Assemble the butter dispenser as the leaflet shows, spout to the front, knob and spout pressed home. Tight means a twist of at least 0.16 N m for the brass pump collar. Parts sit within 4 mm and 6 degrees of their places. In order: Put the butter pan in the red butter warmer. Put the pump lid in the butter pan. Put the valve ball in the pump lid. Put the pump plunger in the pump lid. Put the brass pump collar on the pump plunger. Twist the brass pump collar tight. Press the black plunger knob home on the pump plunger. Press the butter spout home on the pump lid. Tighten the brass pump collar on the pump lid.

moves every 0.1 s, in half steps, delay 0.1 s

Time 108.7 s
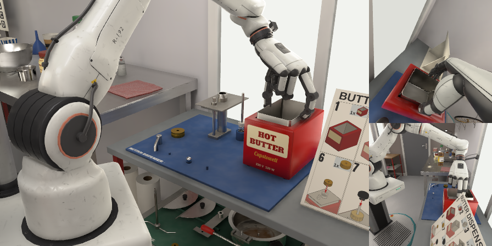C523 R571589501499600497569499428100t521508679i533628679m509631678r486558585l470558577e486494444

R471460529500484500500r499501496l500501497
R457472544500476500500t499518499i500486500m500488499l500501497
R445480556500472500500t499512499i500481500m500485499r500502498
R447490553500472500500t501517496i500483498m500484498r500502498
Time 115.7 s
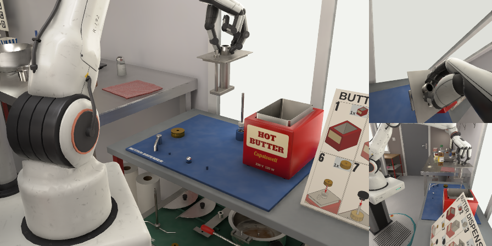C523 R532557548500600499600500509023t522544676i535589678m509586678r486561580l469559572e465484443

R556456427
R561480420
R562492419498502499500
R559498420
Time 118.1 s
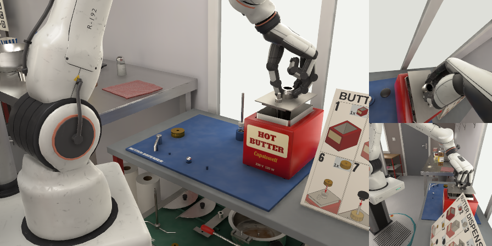C523 R571578501497600502600503508023t522544676i534589678m509586678r486561580l469559572e474476421

R498516495502500501500
R501506489
R499502482
R498500486496500498500
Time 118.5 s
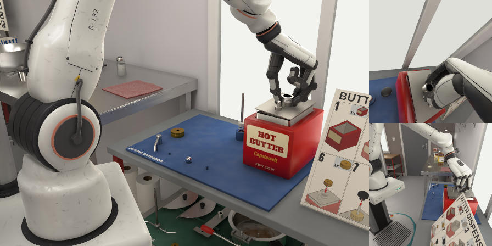C523 R572584500496600504600504508023t522543676i534589678m509586678r486561580l469559572e475477422

R498502495493500497500
R498506504491502496500
R497506505493502497500
R497500505
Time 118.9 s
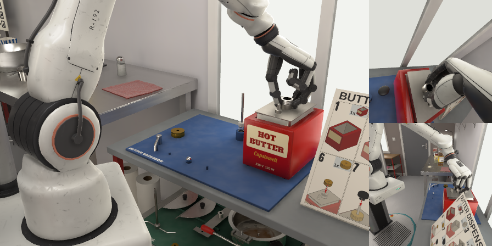C523 R571585500498600500600502508023t522543676i534589678m509586678r486561580l469559572e475477423

R499496502497500501500
hold
hold
hold
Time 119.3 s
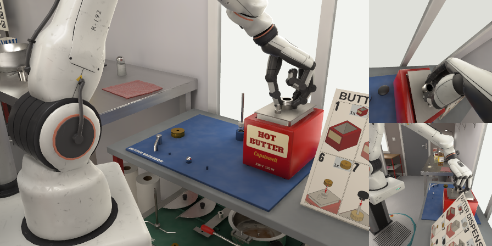C523 R571586500498600498600502508023t522543676i534589678m509586678r486561580l469559572e476478424

R498498499t501517495i499491498m500492497
Rt500499500i500499500m500499500
Ri500501500m500501500
Rt500499500i500502500m500502500
Rt500499500i500502500m500502500
Rt500498500i500503500m500502500
Rt500494500i500507500m500510500r500497504l500498504
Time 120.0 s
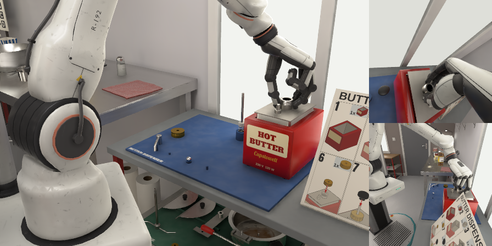C523 R571586500498600498600502508029t522540677i534592678m509589678r486561580l469559572e476478425

Rt500495500i500505500m500510499r500496505
Rt500497500m500506500r500498508l501496505
Rr500499505l501499506
R499490497m500499500r500500504l501499505
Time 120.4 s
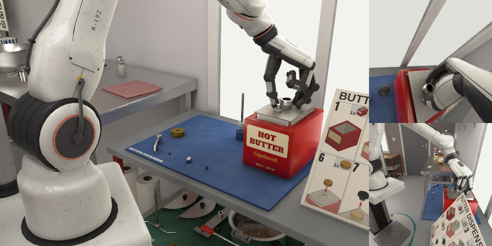C523 R571586500498600498600502508041t521535677i534597678m509598678r486557587l469555578e476478425

R499478497r500500503l501500505
R497462492r500500503
R495450482t500501500r500500503
R494452475r500500503l500500501
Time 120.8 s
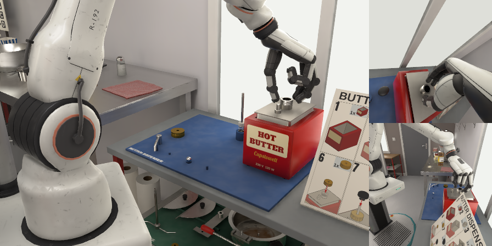C523 R571580500498600498600502508041t521535677i534597678m509598678r486557591l470555584e475477423

R493466472
R494482480
R496490489
hold
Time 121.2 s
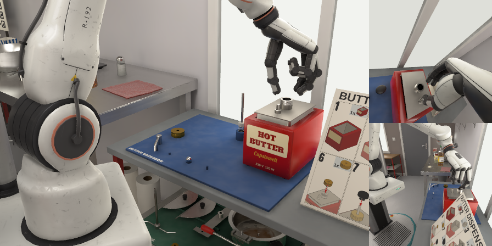C523 R570574495498600498600502508040t521536677i534597678m509598678r486557594l470555584e471475419

hold
hold
R499498497t500494501i499508502m500495497
Rt500479503i496524503m498477481
Rt500467502i492537501m499467456
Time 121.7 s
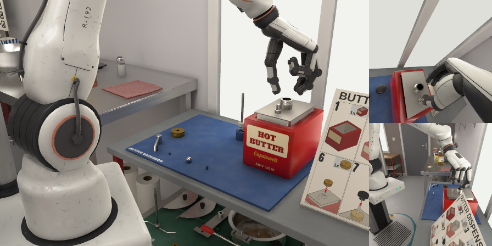C523 R570574495498600498600502508042t521535677i534600679m509596677r486557594l470555584e471475419

Rt500458498i493538497m501472445
Rt500470496i492525495m502492458
Rt500483497m501498479
Rm500499491
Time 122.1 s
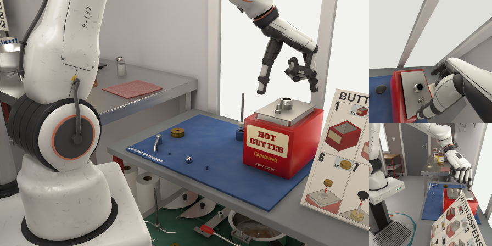C523 R570574495498600498600502508092t521490676i525645678m509561617r486557594l470555584e471475419

Rm500499493
R497498497t500505502i499498501
R491498496502498501500t500511502i499492502m500501498
R480496495503496499500t500514501i500490501
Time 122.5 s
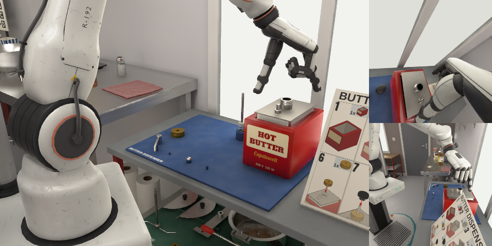C523 R570574495498600498600502508097t521486676i522647677m509561606r486557594l470555584e471475419

R469496495504492500500t500511500i500487501
R460496495505490503500t500509500i500489500
R451496492507488503500t500511500i500488500
R442496491507486503500t500511500i500489500
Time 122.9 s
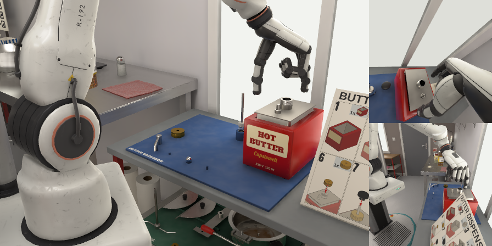C523 R565574495498600500599502512076t522501677i521633678m509562606r486557594l470555584e467472415

R440494492509484504500t500510500i500489500
R440494492509484504500t500509500i500489500
R438496491509484504500t500509500i500489500
R438498491509484504500t500509500i500488500
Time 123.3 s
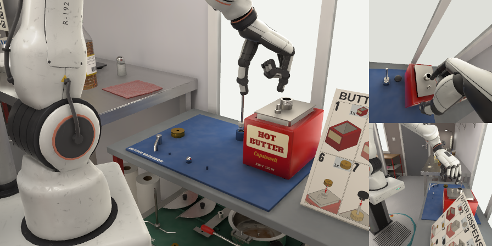C523 R551573494496600506597503525053t522515677i521617678m509562606r486557594l470555584e459469406

R440500492509482504500t500509500i500488500
R439504494511482505500t500509500i500487500
R439510494510482507500t500510500i500494500
R440514492510480507500t500505500
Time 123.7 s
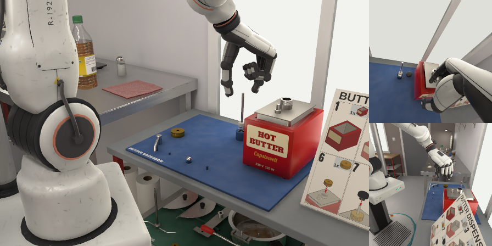C523 R538574493493599512593502537033t521527677i522601678m509562606r486557594l470555584e451468398

R442518493512478508500t501508498i501490498m500500498r500500499l501500499
R445524494512478508500t500502500i500497500m500501500r500500501l501500500
R454528494512480508500t500504499i500497499m500500501r499500500
R460530495509482509500t501513497i501490497m500500497r500500497l500501498
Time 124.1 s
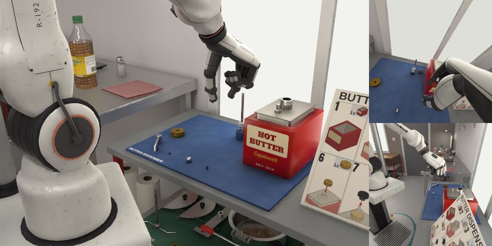C523 R526577492487598517587503550021t522535676i522594677m509562604r486557593l470555584e445468392

R467532496509482509500t499501500i499500500m500500501r500499500l500500501
R473534496510482507500t500505499i500495499m500500498r500500498l500500499
R479534497508484506500t499494502i499507502m500500502r500500502l500500501
R479538497508484506500i499505501l500500501
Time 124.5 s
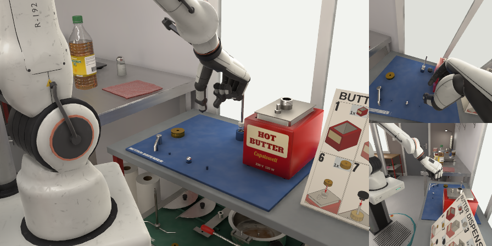C523 R517585492479595522578503563015t522541675i522591677m509562604r486557593l470555584e446468393

R482544496510484507500
R486550498510484507500
R490554498510482507500
R492558498509482509500
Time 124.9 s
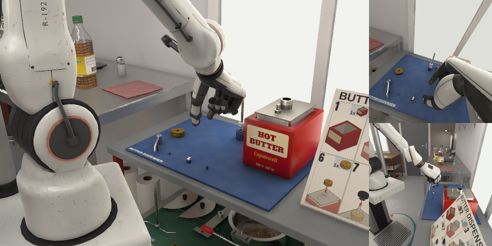C523 R512594492472593525569502572020t521537677i522595678m509562605r486557594l469555585e452468398

R496562498509484509500
R499562497508484506500
R502562496508484506500
R503558499508486506500
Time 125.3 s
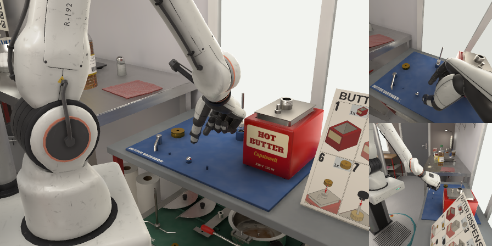C523 R511607492464590525558500581020t521537677i522595678m509562605r486557594l469555585e467471408

R501550498506488505500
R501540498505490504500
R501530498503494503500
R501518498502496501500
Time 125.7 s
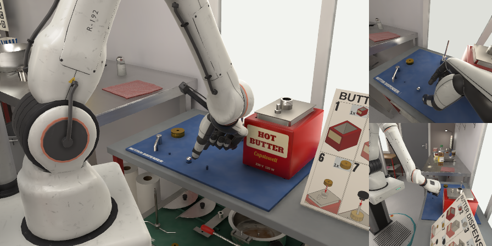C523 R511618492458587525550499587020t521537677i522595678m509562605r486557594l469555585e481477416

R499508497502498501500
hold
hold
R484500510
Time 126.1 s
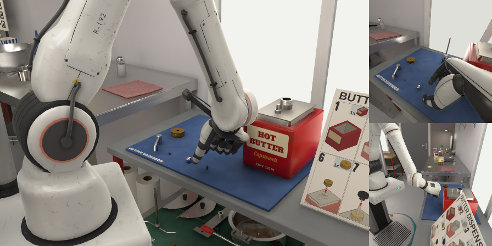C523 R511621492456586526548498588020t521537677i522595678m509562605r486557594l469555585e485479417

R471504524
R463514531498502499500
R466522531
R475526521
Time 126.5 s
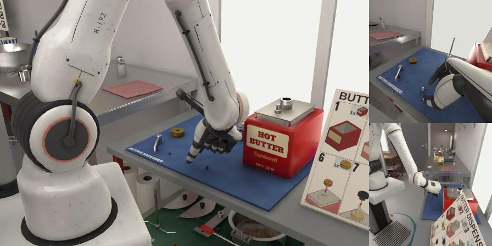C523 R506623497456586525549499587020t521537677i522596678m509562605r486557594l469555585e483480420

R487524509500500500500
R496516500
R499504497
hold
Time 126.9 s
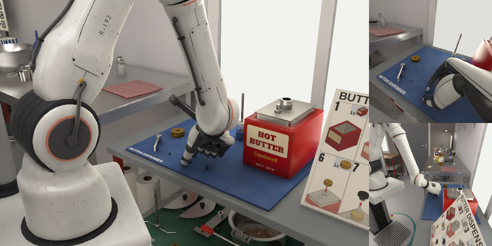C523 R503628500456586525549500587021t522537677i522596678m509562605r486557594l469555585e485482424

hold
Rt499506500i500496500
hold
Rt499506500i500496500
Rt499507499i500496500
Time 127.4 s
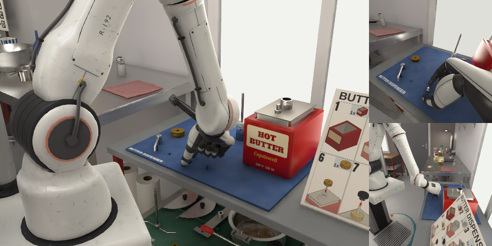C523 R503628499456587524549500587018t522538677i522593678m509562605r486557594l469555585e485482424

Rt499507499i500496500
Rt499507499i500495500
Rt499506499i500495500
Rt499505500i500495500
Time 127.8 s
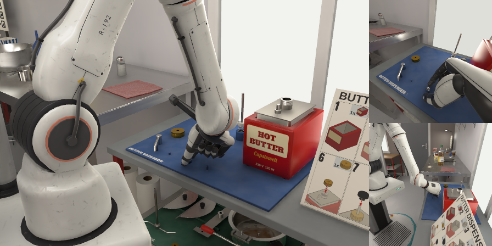C523 R503628499456587524549500587011t522543677i522588678m509562605r486557594l469555585e485482424

Rt499506500i500495500
Rt499506500i500499500
Rt499508499
Rt499508499
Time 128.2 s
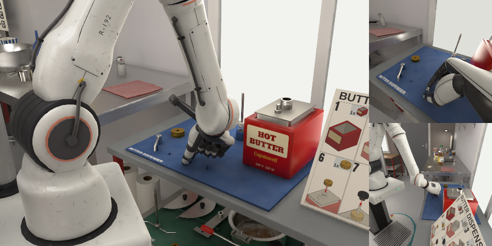C523 R503628500456587525549500587005t522547678i522584679m509562605r486557594l469555585e485482424

Rt499508499
Rt499503499i500497499
Rt499506498i501493498m500500498r500500498l501500498
Rt500509497i502490497m500499495r500500496l501501496
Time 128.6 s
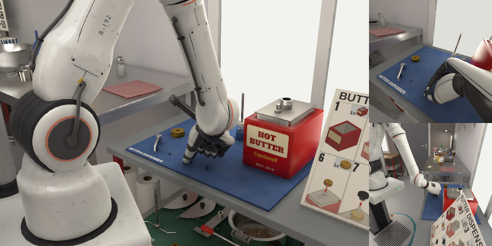C523 R503628499456587525549500587001t522551678i522584678m509562605r486557594l469555585e485482424

Rt500511496i502490497r500500496
Rt500512496m500500495r500500496l501501496
Rm500500495r500500496l501501496
Rt500511497i501490497r500501496
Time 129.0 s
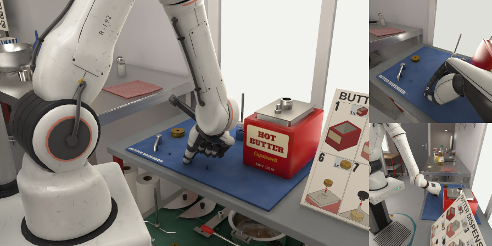C523 R503628500456587525549500587000t523551677i523583678m509561600r486557589l470556580e485482424

Rm500500496r500501496l500501497
R499490497m500500496r500501496l500501497
R501472498500502500500
R510448498502508501500t500507498i501493498m500500496r499501497l500501497
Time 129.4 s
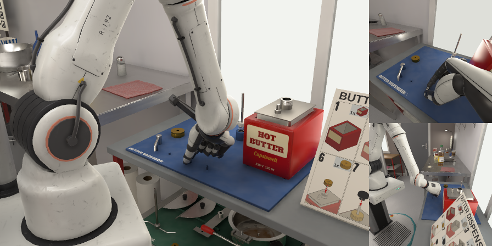C523 R503627500456587525549500587000t522552677i522583678m509562595r486558584l470558576e484482424

R524424496502520501500t500506498i501494498m500501497r499502498
R534412494502528501500t501507498i501493498m500502498
R538408494502532501500t501509498i501492498m500502499r500502499
R542406495502534501500t501510497i501491497m500501499r500502498
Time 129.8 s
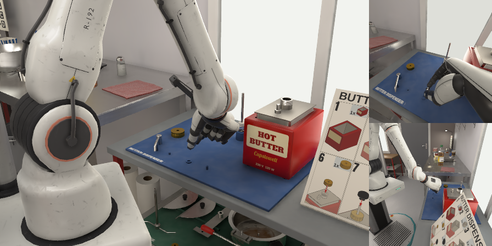C523 R507613499460586531560499580001t522551677i523583678m509563591r486559581l469559573e474474415

R542406495502536501500t501511497i501490497m500500499
R542406495500536500500
R542406495500534500500
R537414497500530500500
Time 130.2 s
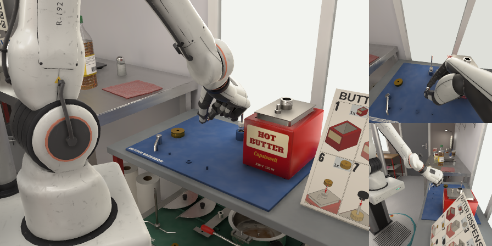C523 R517593499469585542579499561000t522552677i522583678m510564590r486561580l469559573e457469402

R530428496500526500500
R528438497500522500500
R525446498500520500500
R524452500500520500500
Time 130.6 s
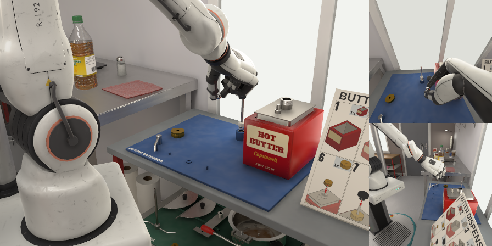C523 R525577499477585548590499544000t522552677i522583678m510564590r486561580l469559573e447468394

R522458499502518501500
R521462497502516501500
R521460497500516500500
R525466498500518500500
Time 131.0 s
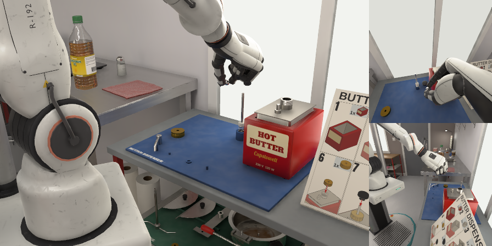C523 R530568499484584552595500531000t522552677i522583678m510564590r486561580l469559573e443468390

R531476499500520500500
R534482498500520500500
R537482497502522501500
R537484495503522499500
